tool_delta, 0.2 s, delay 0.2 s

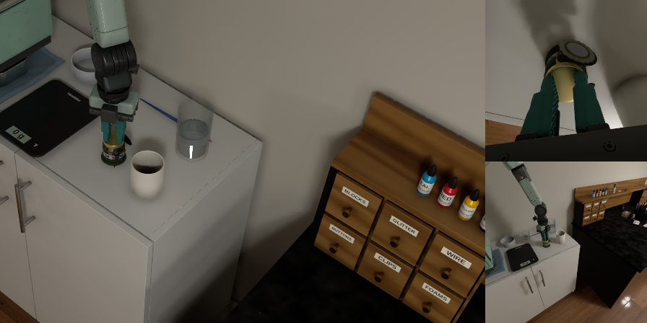R -135 1205 1193, 0 100 0, 99 0 -16, 20. Camera 1277, 9 72 69, 99 -13 0

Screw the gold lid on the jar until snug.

R501498506500500592500
